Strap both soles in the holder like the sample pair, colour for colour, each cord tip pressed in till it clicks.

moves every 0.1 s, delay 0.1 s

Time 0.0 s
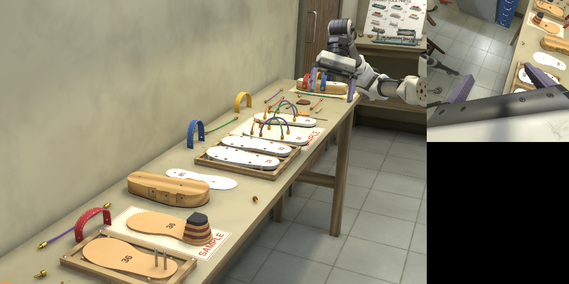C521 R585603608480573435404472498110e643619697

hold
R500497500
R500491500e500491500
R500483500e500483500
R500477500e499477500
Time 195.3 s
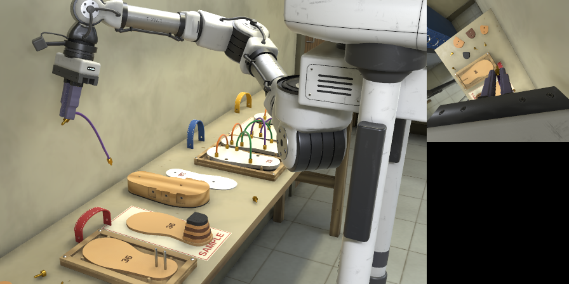C521 R422585507477595480434500575011e518550541

R547500532504528493500e541499507
R548502533503529493500e538504506
R548502534503530492500e538499502
R548503534501530491500e539494498
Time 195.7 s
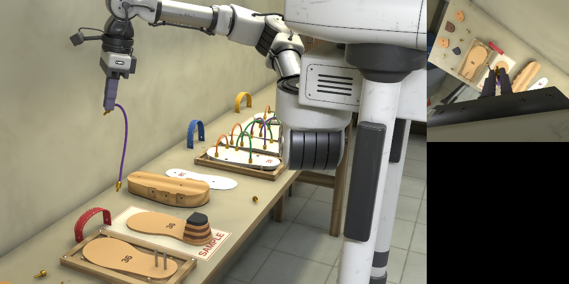C521 R442585522482598495471500596011e536548544

R547502534501530491500e538490495
R547502534500530492500e536490493
R547502534499530492500
R547502535498530492500
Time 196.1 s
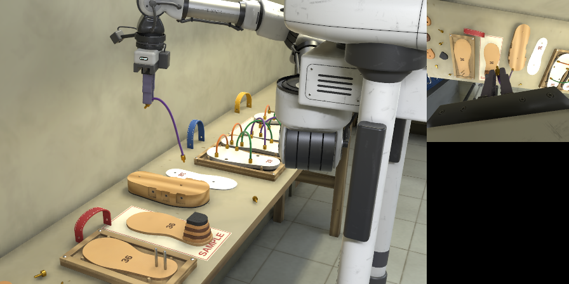C521 R463586537494600501517500599011e553544542

R546502535497530492500
R545501535496530492500e526502494
R545501535496530493500e524505495
R546502536495530494500e523502493
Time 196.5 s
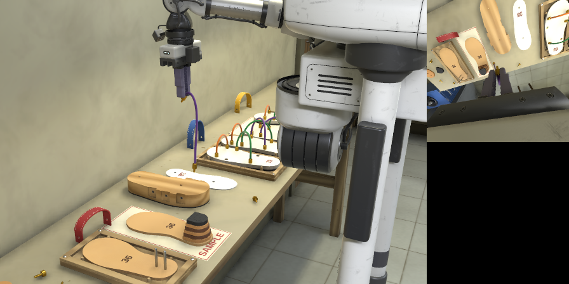C521 R483587552505600496559501581011e566543539

R546502537494529494500
R546502537494529495500
R546502537494530496500
R546501537493530497500
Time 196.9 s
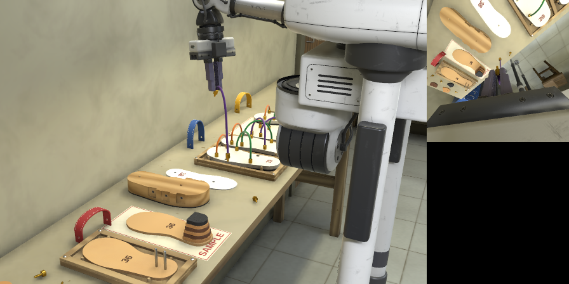C521 R503588568508598484588500547011e576544536

R545501536492529498500
R543502535493527498500
R540502532494525499500
R535502528494522500500
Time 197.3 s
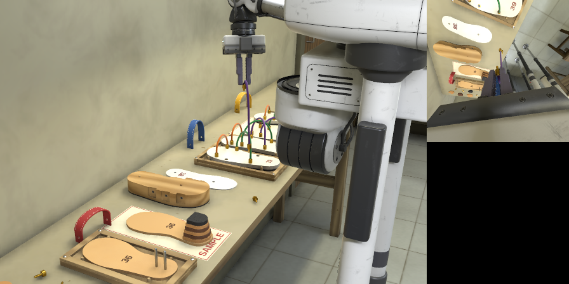C521 R523588584501595470600500506011e581546534

R530502524495519500500
R523502519496515500500
R518501515497511500500
R512501510498508500500
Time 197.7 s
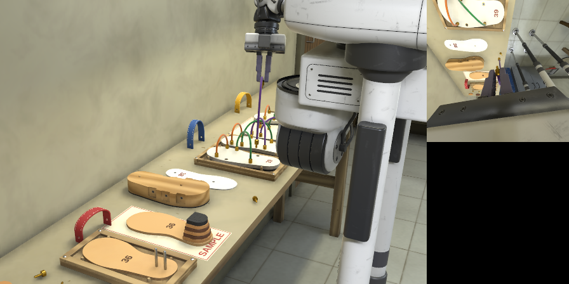C521 R535589594492593464598500479011e581549536

R507500506499505500500
R504500503
hold
hold
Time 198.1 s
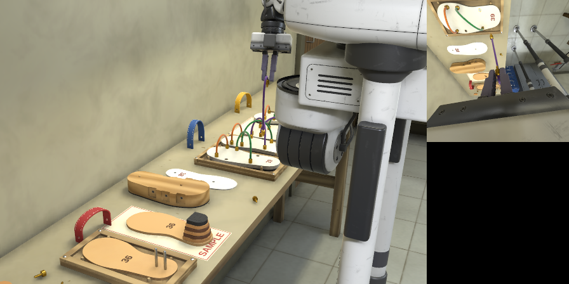C521 R538589596490592463596500473011e581550536

hold
B500498500
B500492500
B500483500
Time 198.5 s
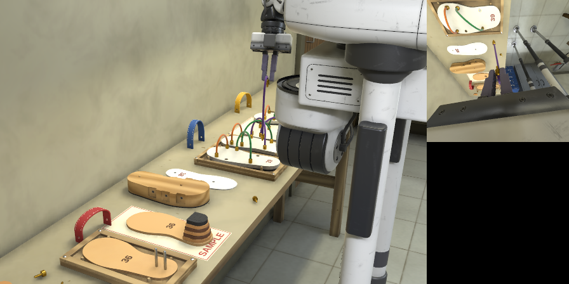C521 R538589596490593463596500473011e581550537

B500474500
B500468500
B500466500
B500466500
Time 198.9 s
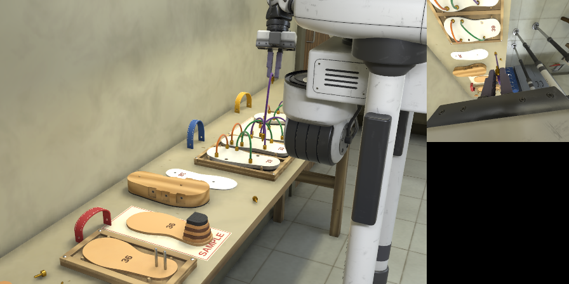C521 R543589607490592463596500473011e585550545

B500470500
B500476500
B500485500
B500494500
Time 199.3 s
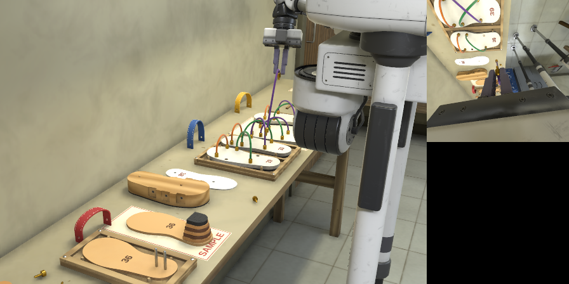C521 R549590618490592463596500473011e591550557

hold
hold
hold
hold
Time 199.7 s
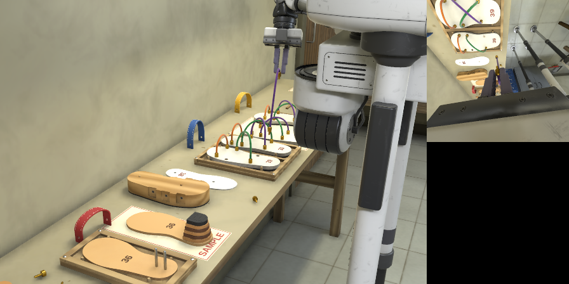C521 R549589618490593463596500473011e592550559

hold
hold
hold
hold
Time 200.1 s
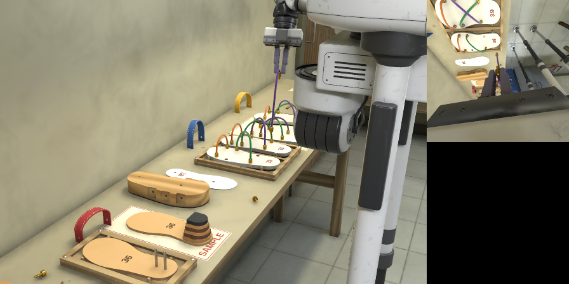C521 R549589618490592463596500473011e592550559

hold
hold
hold
hold
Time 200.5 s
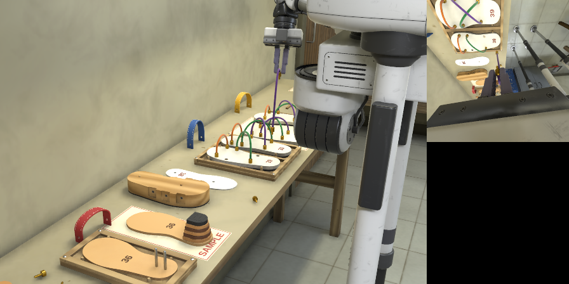C521 R549589618490592463596500473011e592550559

hold
hold
hold
hold
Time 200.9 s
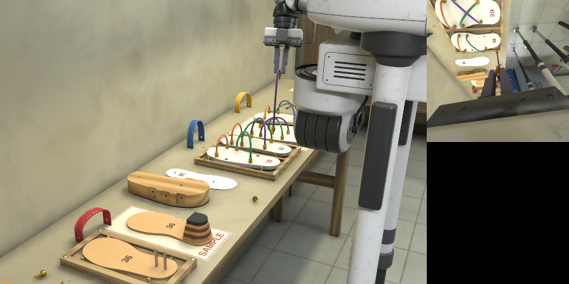C521 R549589618490592463596500473011e592550559

hold
hold
hold
hold
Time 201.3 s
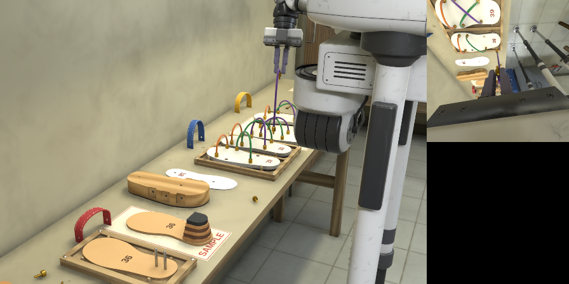C521 R549589618490592463596500473011e592550559

hold
hold
R500501500
R500503500
R500506500
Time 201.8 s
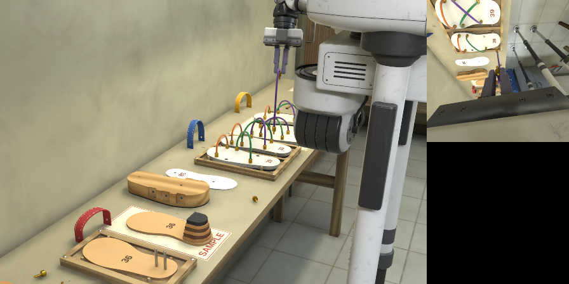C521 R549589618490592463596500473011e592550559

R500508500
R500510500
R500511500
R500511500
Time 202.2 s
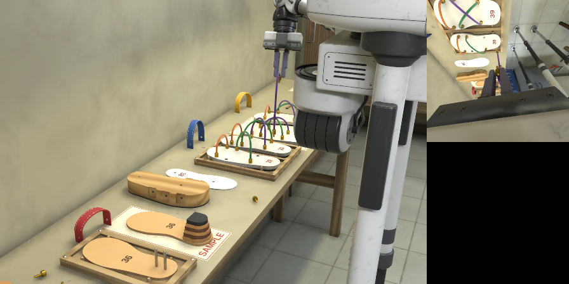C521 R549593618490592463596500473011e593552559

R500512500
R500512500
R501511500
R501511500
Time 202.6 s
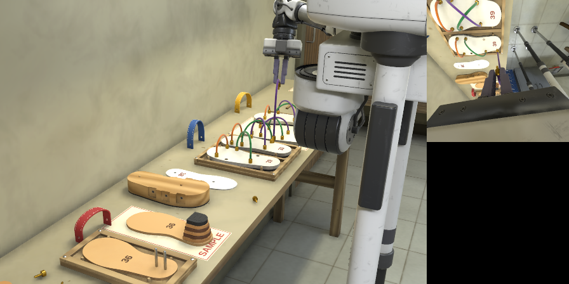C521 R549598618490592463596500473011e594554559

R500512500
R500512500
R500512500
R500512500
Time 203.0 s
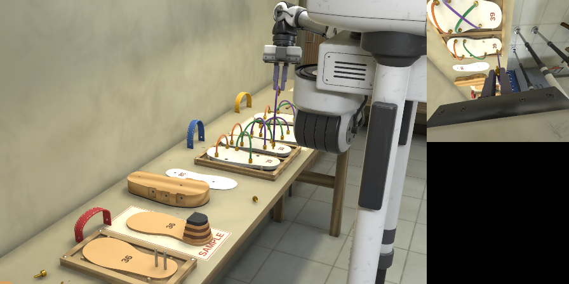C521 R549603618490592463596500473011e595556559

R500511500
R500511500
R499512500
R497514496
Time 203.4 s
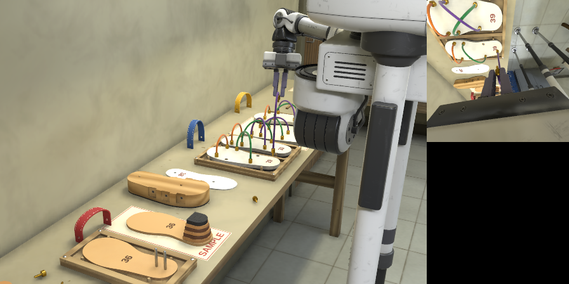C521 R549608618490592463596500473011e596559559

R494515492499500501500
R490517485498500501500
R486520478497500501500
R483522473497500501500
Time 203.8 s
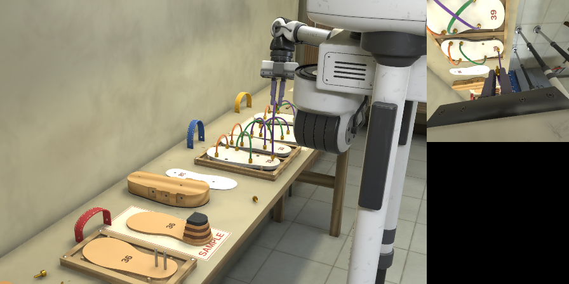C521 R546615615489592462596500473011e598562559

R480523471496500501500
R477524474496500501500
R473523479496500501500
R468522486495500502500
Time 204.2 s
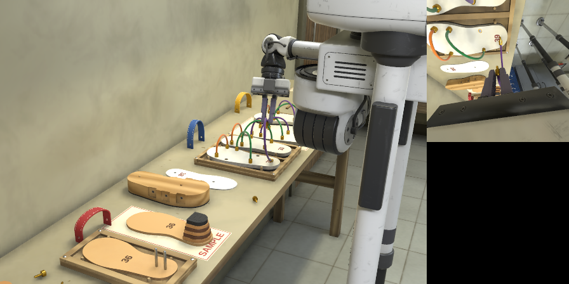C521 R538625603488590457596500473011e602566558

R465522493495500502500
R465522502495500502500
R466521509495500502500
R468522515496500501500
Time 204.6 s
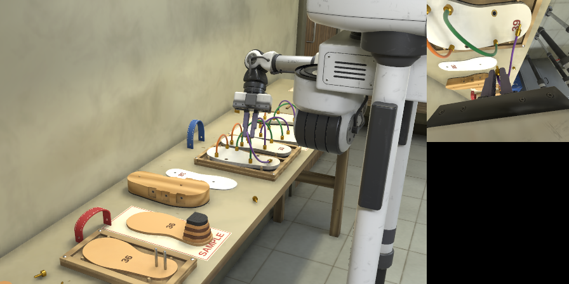C521 R523635599486586451596500473011e594574563

R473522519497500501500
R480519520497500502500
R486515517497501501500
R492511512498501501500
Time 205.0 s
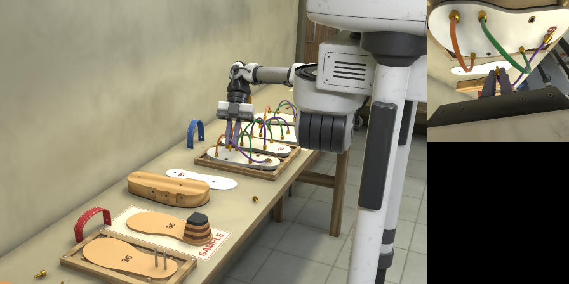C521 R512644606485582445596500473011e577581569

R497507508499500501500
R500503504
R500501501
hold
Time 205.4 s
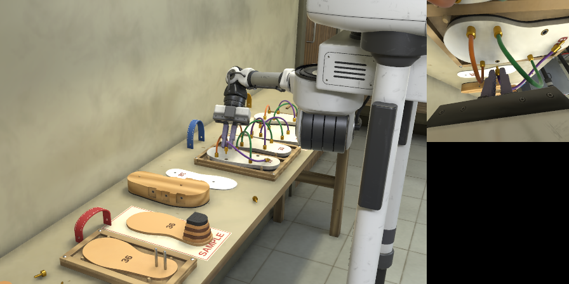C521 R509647610484581443596500473011e571584571

hold
hold
R500502499500500499500
R501505499499500498500
R501507498499500498500
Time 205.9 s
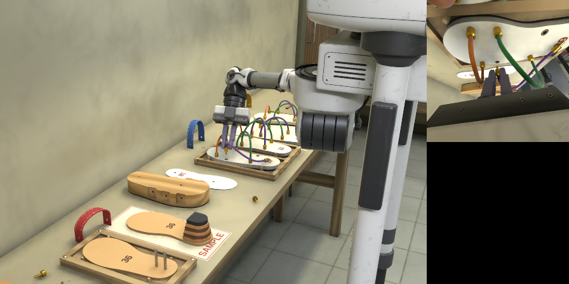C521 R509648610485581443596499473011e571584571

R500507498
R500505498500500499500
R500505499
R500505499
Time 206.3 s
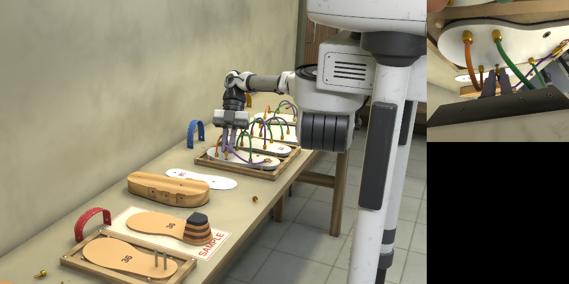C521 R510651609486581443596497473011e570586571

R500504500
R500502500
hold
hold
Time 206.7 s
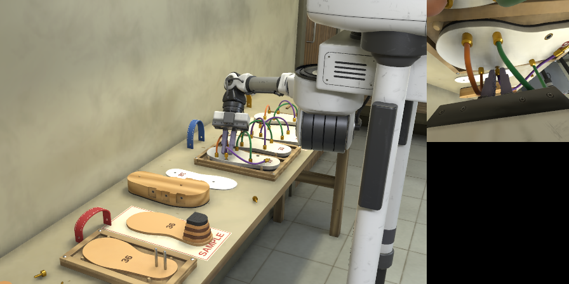C521 R510652609486581442596497473011e570586571

R500504500
R500506500
R500507500
R500509500
R500510500
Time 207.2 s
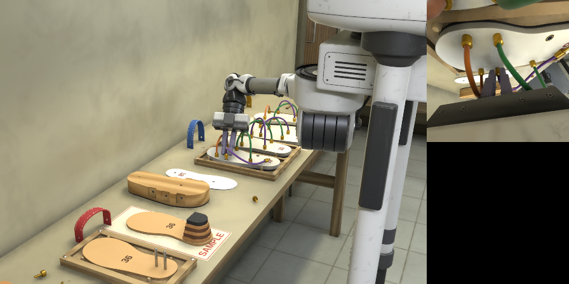C521 R510653609486580442596497473011e569587571

R500510501
R500508501
R500509501
hold
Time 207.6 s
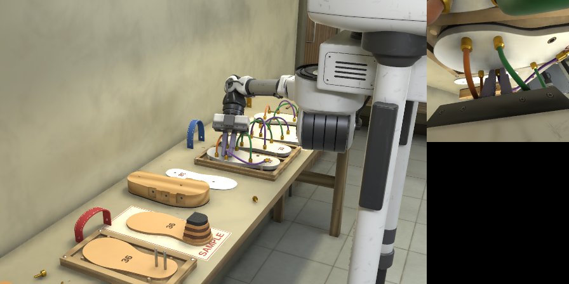C521 R509654609486580442596497473011e569588571

hold
R500504501
R500500501502500499510
R500499501
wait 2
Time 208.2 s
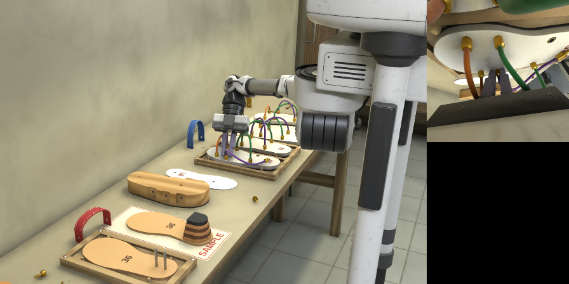C521 R509654609487581442596497473011e569587571

hold
hold
hold
R501498501
R503495502
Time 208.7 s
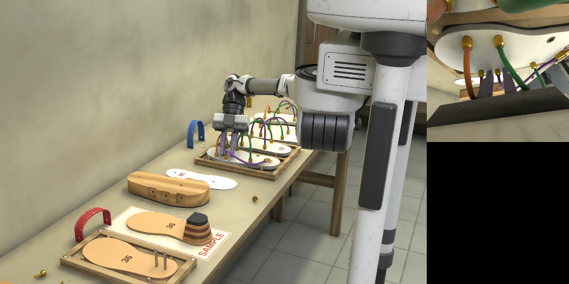C521 R510654609487581443596497473021e569587571

R505491505
R507486507501501500500
R509480506504502499500
R511475505508502498500
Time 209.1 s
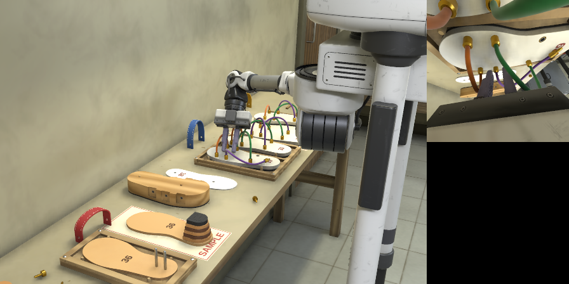C521 R511650611486581443596497473021e570585571

R512473501513504496500
R513474498518506494511
R515479493522507492500
R516483490525508490500
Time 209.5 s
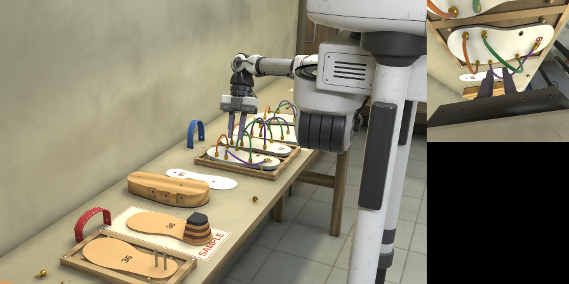C521 R517639612488591461594498466021e583573567

R516489489526509488500
R515495488526510488500
R515499488525510487500e513475485
R516500488525509485500e508487491
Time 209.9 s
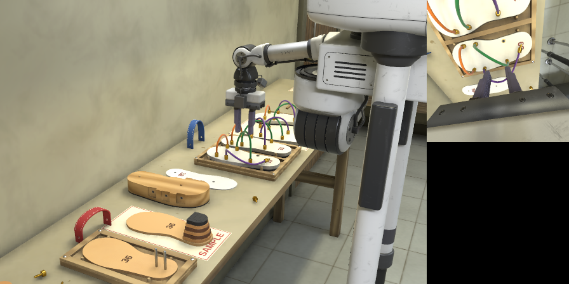C521 R523633608500600495589498455032e596555558

R515501489525509484500e501496498
R515502490524510484500e495503504
R515506490523510483500e486508511
R515510491523510482500e477505515
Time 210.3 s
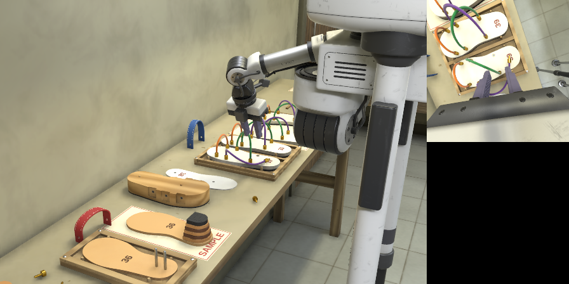C521 R530634603526590534581499441032e597552557

R515517494520509484500
R513522497516508486500
R511523500512506489500
R509521502508504492500
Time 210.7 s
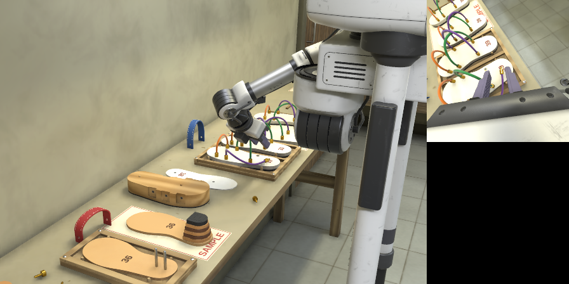C521 R537640600551568553572500431032e586556563

R506517503
R504512503501501499500
R502506502
hold
